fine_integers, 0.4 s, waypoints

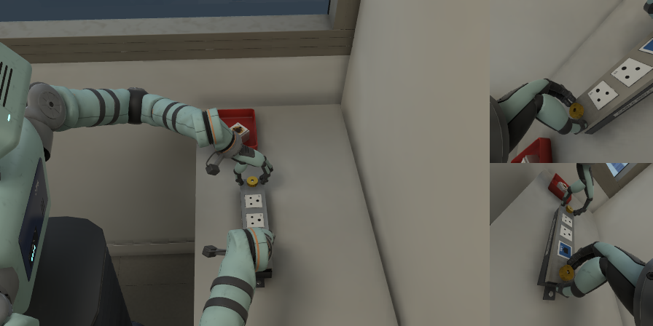R 525 7 57, 0 -1 -100, 48 88 -1, 39, tips 12 13 104, 17 65 105, 3 65 105. L 529 225 59, 0 0 -100, -100 -6 0, 39, tips 13 -13 104, 18 -66 105, 3 -65 105. Base. Camera 445 -577 1011, 6 67 -74, 100 -8 1
52508,733,5657,-7739,-30437,160,3945,1230,1310,10439,1741,6495,10526,333,6533,10530,52876,22488,5906,-22856,21534,32,3921,1315,-1342,10427,1781,-6555,10506,331,-6489,10510,0,0,0

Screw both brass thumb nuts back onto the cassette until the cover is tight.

52579,888,5681,4784,-31019,115,3961,1233,1240,10470,1743,6511,10476,340,6506,10549,52883,22502,5863,-24578,19591,32,3933,1338,-1383,10387,1777,-6562,10504,335,-6509,10514,15,-12,-7
